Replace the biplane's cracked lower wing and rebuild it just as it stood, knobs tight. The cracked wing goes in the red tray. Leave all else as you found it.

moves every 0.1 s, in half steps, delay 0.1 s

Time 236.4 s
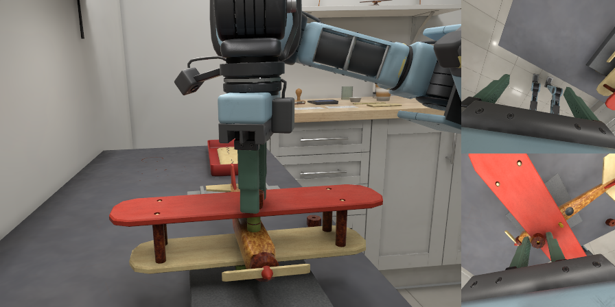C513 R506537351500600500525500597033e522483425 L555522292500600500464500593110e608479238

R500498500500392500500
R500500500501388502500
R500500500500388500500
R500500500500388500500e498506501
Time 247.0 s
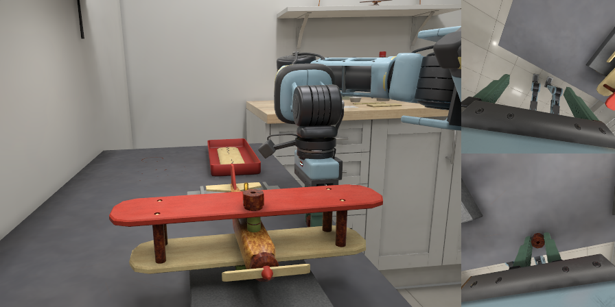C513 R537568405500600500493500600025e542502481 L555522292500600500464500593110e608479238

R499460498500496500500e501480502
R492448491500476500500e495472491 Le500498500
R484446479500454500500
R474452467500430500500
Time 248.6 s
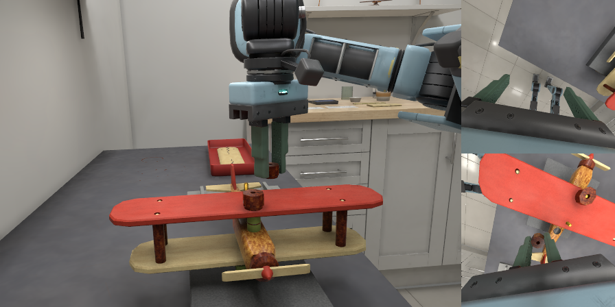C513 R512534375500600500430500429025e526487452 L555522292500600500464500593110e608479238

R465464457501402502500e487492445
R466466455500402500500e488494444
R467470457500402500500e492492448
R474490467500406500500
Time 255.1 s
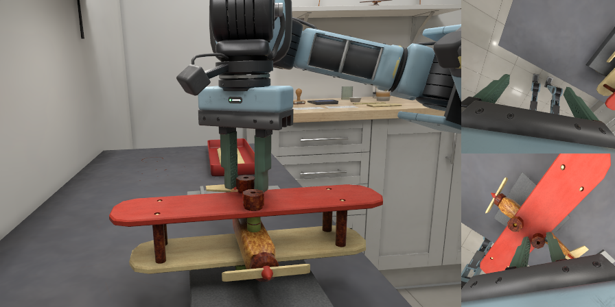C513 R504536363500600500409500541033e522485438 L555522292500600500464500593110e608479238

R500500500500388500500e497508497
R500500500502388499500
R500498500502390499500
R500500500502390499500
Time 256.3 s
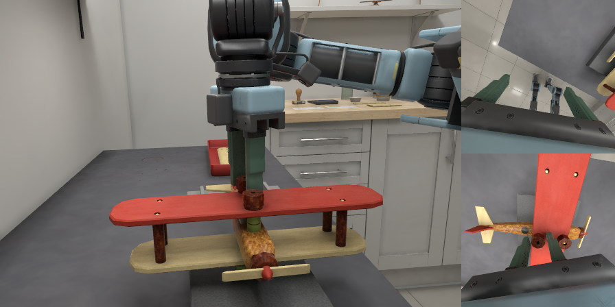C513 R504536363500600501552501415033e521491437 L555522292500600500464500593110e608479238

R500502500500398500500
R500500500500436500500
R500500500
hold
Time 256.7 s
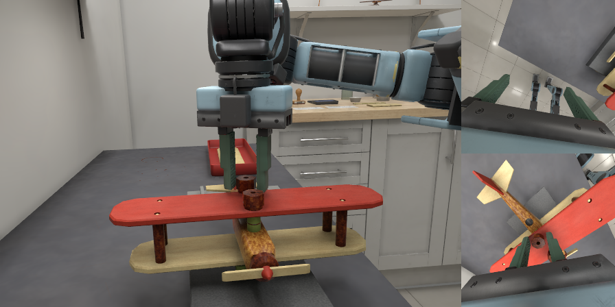C513 R504536363500600500595500468033e521493437 L555522292500600500464500593110e608479238

hold
R500500500500500500467
hold
hold
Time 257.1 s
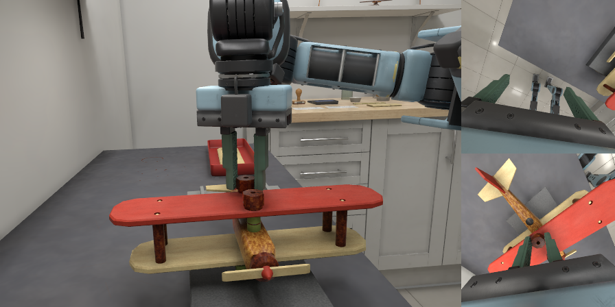C513 R504536363500600500595500469027e521493437 L555522292500600500464500593110e608479238

hold
R500500500500526500500
R500500500500570500500e502490499
R500500500500600500500
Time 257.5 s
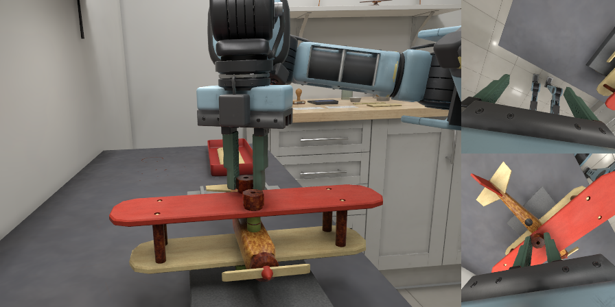C513 R504536363500600500589500455025e521493437 L555522292500600500464500593110e608479238

R500500500500610500500
R500500500500610500500
R500500500500612500500e503488503
R500500500500612500500
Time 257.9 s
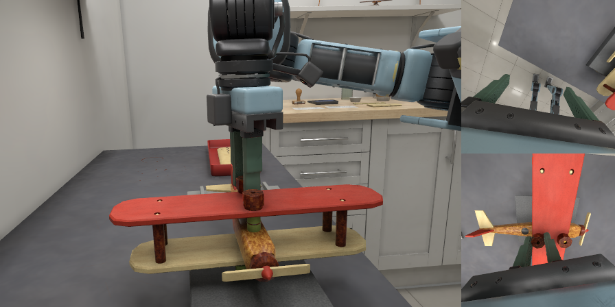C513 R504536363500600500527501404025e521491437 L555522292500600500464500593110e608479238

R500500500500612500500
R500500500500610500500
R500500500500610500500e504486505
R498500501498610501500
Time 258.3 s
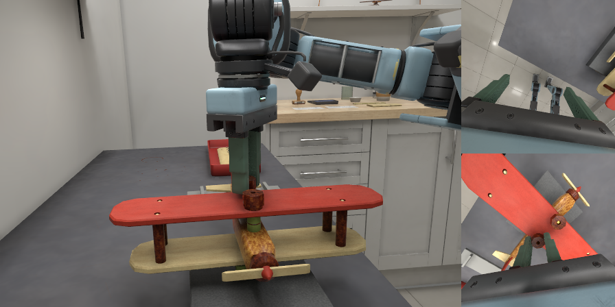C513 R504536363500600500445500416025e521489437 L555522292500600500464500593110e608479238

R498500501501610502500
R498500501500612500500
R500500500498612501500e504484502
R498500501501610502500
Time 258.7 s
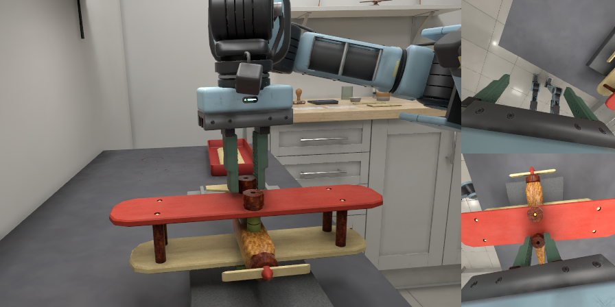C513 R504536363500600500401500485025e522487437 L555522292500600500464500593110e608479238

R498500501501610502500
R498500501500612503500
R498500501500612503500
R498500501501610502500e506480500
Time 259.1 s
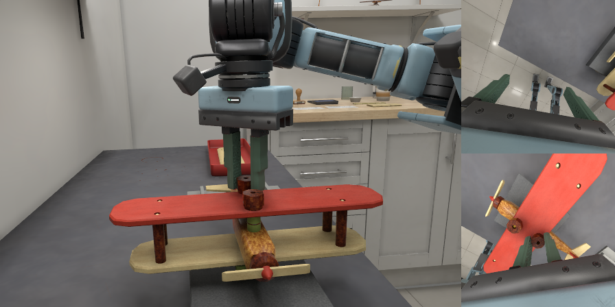C513 R504536363500600500423500564025e523484437 L555522292500600500464500593110e608479238

R498500501501610502500
R498500501501612502500
R498500501501612502500
R498500501501610502500
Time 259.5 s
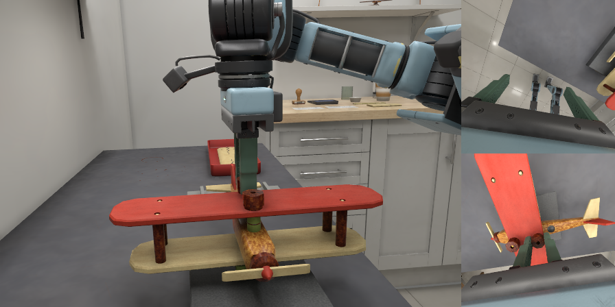C513 R504536363500600500497500600025e523481437 L555522292500600500464500593110e608479238

R498500501501610502500e506482498
R498500501501610502500
R498500501501612502500
R498500501501586502500
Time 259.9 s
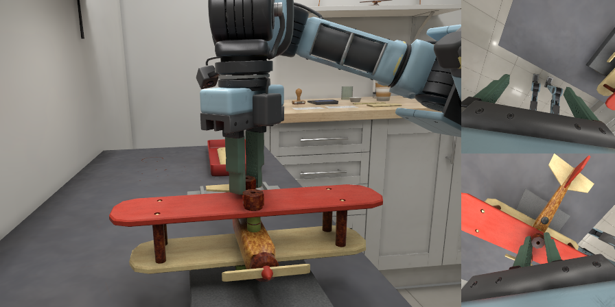C513 R504536363500600501565500576025e524478437 L555522292500600500464500593110e608479238

R498500501500540500500
R498500501500510500500
hold
hold
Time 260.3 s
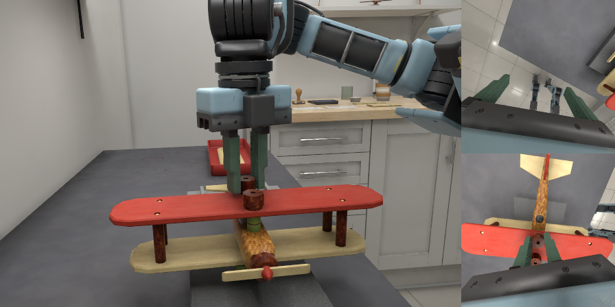C513 R504536363500600501589500545025e525477437 L555522292500600500464500593110e608479238

R498500501501500502510
R498500501501500502508
hold
hold
R502500499500474500500
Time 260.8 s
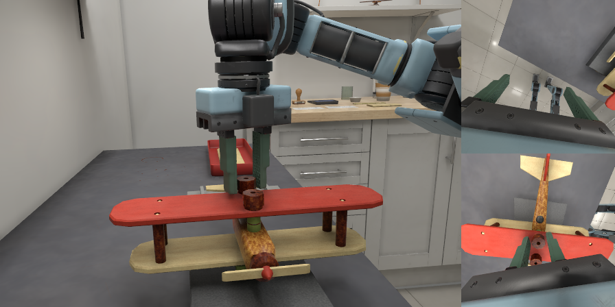C513 R504536363500600501590500544033e525477436 L555522292500600500464500593110e608479238

R502500499500428500500e498504501
R500500500500398500500
R500500500500390500500
R500502500502390499500
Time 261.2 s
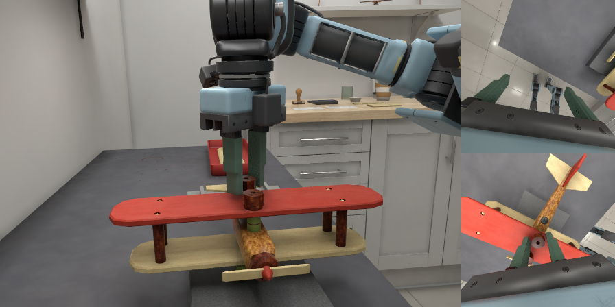C513 R504536363499600501560500580033e524478437 L555522292500600500464500593110e608479238

R499500498502388499500e497512503
R500500500500388500500
R502498499500390500500
R500500500502390499500
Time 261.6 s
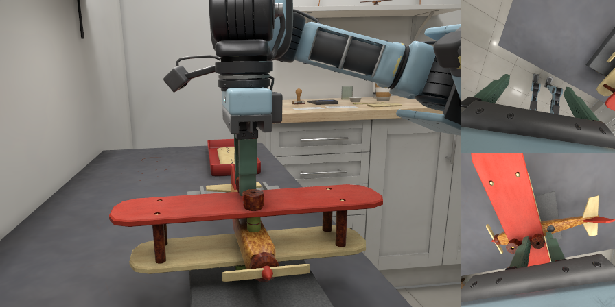C513 R504536363499600501480499598033e523482437 L555522292500600500464500593110e608479238

R500502500502390499500e497510500
R500500500500388500500
R500500500500390500500
R500500500502390499500e497512500
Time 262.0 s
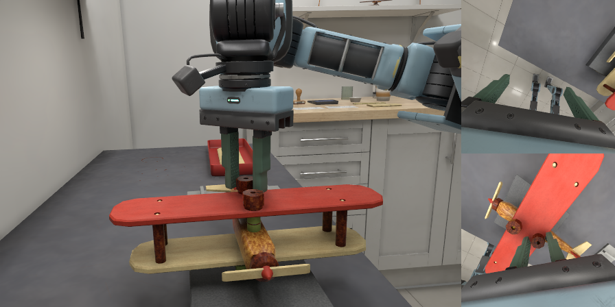C513 R504536363499600501413499550033e522484437 L555522292500600500464500593110e608479238

R500500500502388499500
R500500500500390500500e498508501
R500500500500390500500
R500500500502390499500
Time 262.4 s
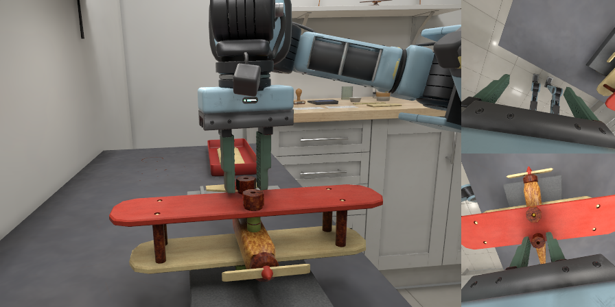C513 R504536363499600501405499469033e522487437 L555522292500600500464500593110e608479238

R500500500502390499500e498508501
R500502500500388500500
R500500500500388500500
R500500500502390499500e499506498
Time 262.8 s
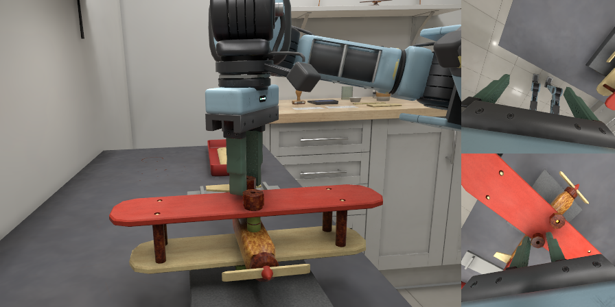C513 R504536363499600501451500413033e521489437 L555522292500600500464500593110e608479238

R500500500502388499500
R500500500500388500500
R500500500500390500500
R500500500502388499500e500502500
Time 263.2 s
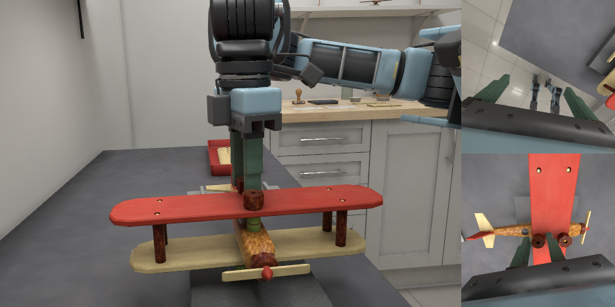C513 R504536363499600500542501409033e521491437 L555522292500600500464500593110e608479238

R500500500502390499500
R500500500500416500500
R500500500500460500500
R500500500500490500500
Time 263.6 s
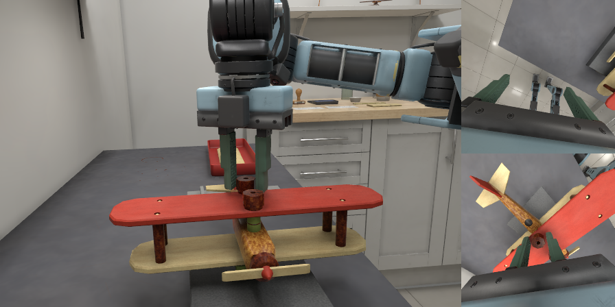C513 R504536363500600501593500464033e521493437 L555522292500600500464500593110e608479238

hold
hold
R500500500500500500467
hold
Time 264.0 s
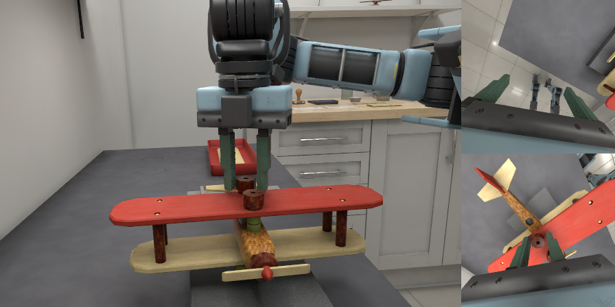C513 R504536363500600501595500469032e521493437 L555522292500600500464500593110e608479238

hold
hold
R500500500500526500500
R500500500500570500500
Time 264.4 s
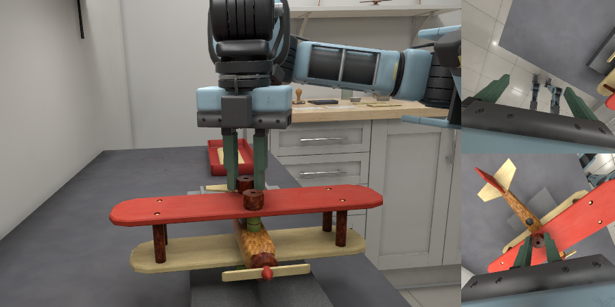C513 R504536363500600501594500466024e521493437 L555522292500600500464500593110e608479238

R500500500500600500500
R500500500500610500500e503488503
R500500500500610500500
R500500500500610500500
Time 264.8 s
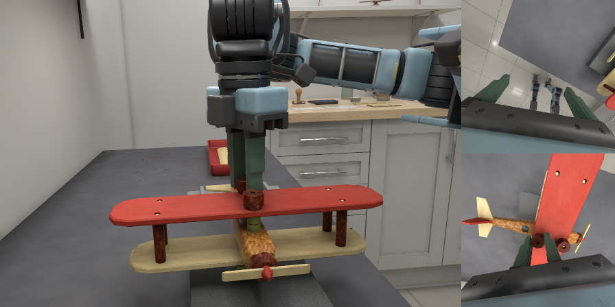C513 R504536363500600501546501411024e521491437 L555522292500600500464500593110e608479238

R500500500498612501500
R500500500498610501500e503490503
R500500500500610500500
R500500500500612500500
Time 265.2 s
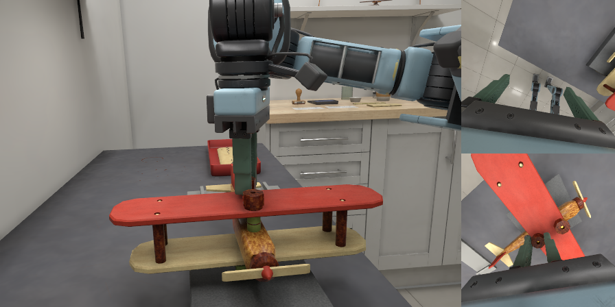C513 R504536363500600501465500406024e521490437 L555523292501600500464500593110e608479238

R500500500498612501500e503484500
R500500500498610501500
R500500500500612500500
R500500500500610500500
